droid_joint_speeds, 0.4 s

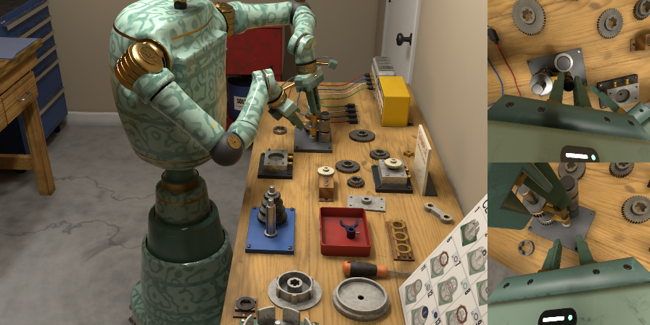R joints 51 0 -77 108 57 -100 70, 357 161 95, 36 48 -80, 79 -61 -1, 29. L joints 90 58 -94 132 97 -96 98, 399 215 135, 25 -3 -97, -13 -99 0, 18. Torso joints 383. Base. Camera 891 -1459 893, -36 80 -48, 92 40 -2

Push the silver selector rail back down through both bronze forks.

[0.05, 0.10, 0.08, 0.13, 0.14, -0.09, 0.02, 0.45, 0.03, 0.00, 0.01, 0.01, 0.05, -0.02, 0.01, 0.56, 0.000, 0.000, 0.000, 0.000]
